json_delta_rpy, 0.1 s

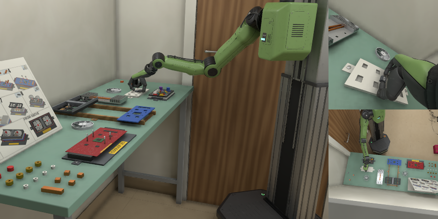R 602 -469 9, 6 -9 -99, 71 -69 10, 13, tips 17 27 106, 17 67 108, 7 44 74, -10 40 66. Base. Camera 981 1341 454, -27 -92 -28, -96 28 3

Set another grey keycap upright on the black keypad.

{"arm": {"grip": 0.06, "thumb": {"thumb_x": 0.0, "thumb_y": 1.0, "thumb_z": 0.0}, "index": {"index_x": 0.0, "index_y": -1.0, "index_z": 0.0}}}
